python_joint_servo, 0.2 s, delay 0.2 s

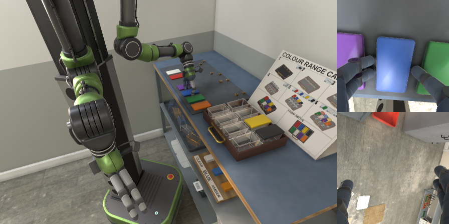R joints 47 -23 126 -2 -109 -13, 294 -427 174, 46 -31 -83, 69 -47 56, 126, tips 0 -75 146, 12 74 147, -12 74 147. L joints 56 -21 100 38 -92 68, 251 351 25, 0 0 -100, 61 -80 0, 60, tips 0 39 146, 12 -38 147, -12 -38 146. Torso joints 816. Base. Camera 513 -628 643, -31 73 -60, 94 33 -9
right.servo_j([0.814, -0.397, 2.198, -0.027, -1.905, -0.225])
right.gripper.move(0.126)
right.move_thumb(0.000, -0.075, 0.146)
right.move_index(0.012, 0.074, 0.147)
right.move_middle(-0.012, 0.074, 0.147)
left.servo_j([0.970, -0.372, 1.737, 0.656, -1.611, 1.195])
left.gripper.move(0.060)
left.move_thumb(0.000, 0.039, 0.146)
left.move_index(0.012, -0.038, 0.147)
left.move_middle(-0.012, -0.038, 0.146)
torso.move(0.816)
base.move(0.000, 0.000, 0.000)

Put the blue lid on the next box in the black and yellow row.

right.servo_j([0.813, -0.397, 2.198, -0.027, -1.906, -0.224])
left.servo_j([0.968, -0.373, 1.735, 0.656, -1.607, 1.194])
left.gripper.move(0.038)
left.move_thumb(0.000, 0.034, 0.146)
left.move_index(0.012, -0.030, 0.147)
left.move_middle(-0.012, -0.033, 0.146)
